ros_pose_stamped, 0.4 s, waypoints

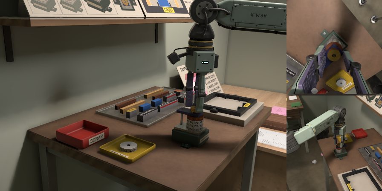R 619 -150 115, 0 0 -100, -74 67 0, 40. Camera 260 530 348, 60 -75 -27, -78 -63 1
pose: {position: {x: 0.6186, y: -0.1499, z: 0.1148}, orientation: {x: -0.403, y: 0.915, z: -0.002, w: 0.001}}
gripper: {position: 0.0395}

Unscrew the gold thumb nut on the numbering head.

pose: {position: {x: 0.6193, y: -0.1492, z: 0.1126}, orientation: {x: -0.151, y: 0.989, z: -0.002, w: 0.000}}
